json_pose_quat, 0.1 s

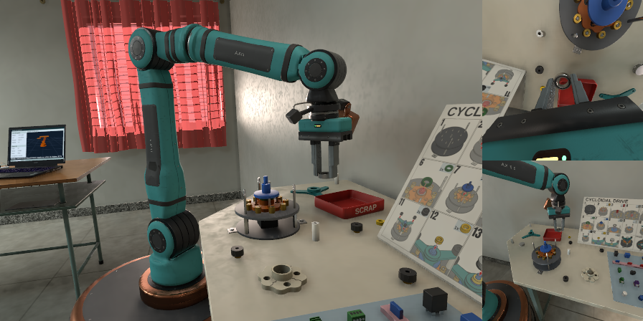R 545 -210 128, 1 1 -100, -79 62 0, 30. Camera 491 -923 282, -19 97 -17, 98 18 -6
{"arm": {"position": [0.545, -0.210, 0.128], "rotation": [0.006, -0.437, 0.899, 0.001], "gripper": 0.030}}

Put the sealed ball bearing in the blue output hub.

{"arm": {"position": [0.463, -0.221, 0.147], "rotation": [0.001, -0.357, 0.934, -0.001], "gripper": 0.001}}
